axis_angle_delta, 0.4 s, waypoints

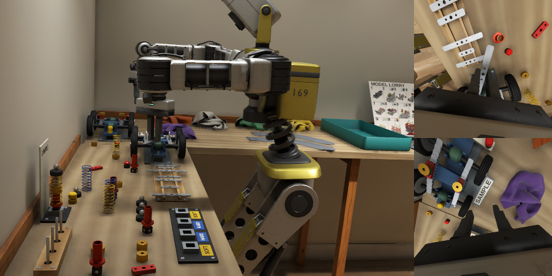R 430 -459 150, 0 0 -100, -68 -73 0, 44. L 351 -8 98, -1 1 -100, 89 -45 -1, 13. Base. Camera 291 1311 384, -8 -98 -21, -100 6 7

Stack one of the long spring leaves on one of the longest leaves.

right position: 0.0 0.0 0.0; rotation: 0.99 -0.13 0.10 0.1
left position: 3.1 -12.9 2.2; rotation: -0.01 -0.03 1.00 28.6; gripper: 0.0
base: 0.0 0.0 0.0
